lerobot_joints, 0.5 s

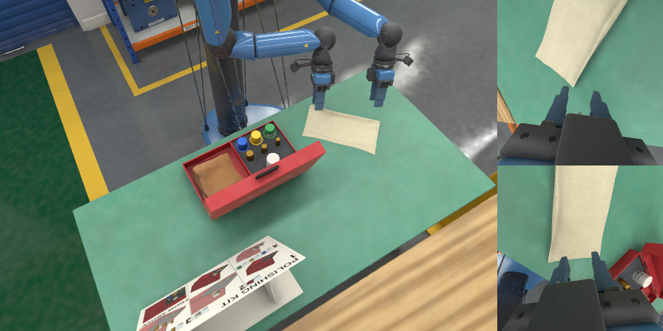R joints -40 -5 99 -23 -94 -1, 384 -75 898, 24 -30 -92, 58 -72 38, 40. L joints -13 10 81 15 -73 -130, 543 57 898, 25 -30 -92, -58 71 -39, 40. Torso joints 821. Base. Camera 679 -813 1843, -32 37 -88, 80 60 -4
{"right_j1.pos": -39.7, "right_j2.pos": -4.9, "right_j3.pos": 98.8, "right_j4.pos": -22.6, "right_j5.pos": -94.1, "right_j6.pos": -0.9, "right_grip.pos": 42, "left_j1.pos": -12.6, "left_j2.pos": 9.8, "left_j3.pos": 81.5, "left_j4.pos": 14.7, "left_j5.pos": -73.2, "left_j6.pos": -130.3, "left_grip.pos": 42, "t1.pos": 820.5, "forward.pos": 0.0, "left.pos": 0.0, "turn_left.pos": 0.0}

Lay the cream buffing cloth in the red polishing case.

{"right_j1.pos": -26.6, "right_j2.pos": -5.5, "right_j3.pos": 101.4, "right_j4.pos": -13.8, "right_j5.pos": -87.9, "right_j6.pos": -31.6, "right_grip.pos": 42, "left_j1.pos": -17.9, "left_j2.pos": 7.9, "left_j3.pos": 86.1, "left_j4.pos": 4.1, "left_j5.pos": -78.3, "left_j6.pos": -104.6, "left_grip.pos": 42, "t1.pos": 820.5, "forward.pos": 0.0, "left.pos": -0.1, "turn_left.pos": 0.0}
